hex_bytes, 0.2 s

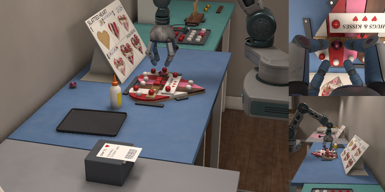R 65 684 1864, 0 100 0, -86 0 -51, 51, tips 0 -35 157, 35 0 157, 0 35 157, -35 0 157. Base. Camera 783, -1 41 91, 100 1 0

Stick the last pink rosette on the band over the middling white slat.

8037FE7CC800800800AD8800800800800800800800800800800800800800800800
